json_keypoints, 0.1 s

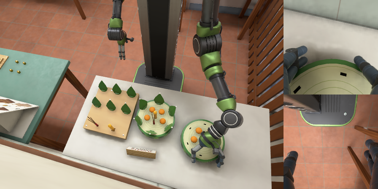R 33 -225 742, -1 0 -100, 100 10 -1, 126, tips 0 -75 146, 12 74 147, -12 74 147. L 658 381 846, 69 11 -72, 15 -99 0, 91, tips 0 55 145, 12 -53 147, -12 -53 147. Base. Camera 774 187 1713, -39 -19 -90, -25 96 -9
{"right": {"points": [34.6, -224.9, 861.9, -39.4, -232.2, 742.6, 106.0, -217.9, 741.1], "thumb": [0.0, -74.9, 145.6], "index": [11.5, 73.7, 146.7], "middle": [-11.5, 73.7, 146.7]}, "left": {"points": [575.7, 368.0, 931.7, 666.6, 326.1, 845.5, 649.8, 435.4, 845.5], "thumb": [0.0, 54.6, 144.9], "index": [11.5, -52.9, 146.7], "middle": [-11.5, -53.2, 146.7]}, "base": [0.0, 0.0, 0.000]}

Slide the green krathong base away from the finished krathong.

{"right": {"points": [34.7, -224.8, 861.9, -39.3, -232.2, 742.7, 106.1, -217.8, 741.1], "index": [11.5, 73.6, 146.8], "middle": [-11.5, 73.6, 146.8]}, "left": {"points": [576.0, 368.4, 951.8, 666.6, 326.9, 865.3, 650.3, 435.2, 865.7], "thumb": [0.0, 54.1, 144.8], "index": [11.5, -53.4, 146.6], "middle": [-11.5, -53.4, 146.6]}, "base": [-0.1, 0.0, 0.000]}
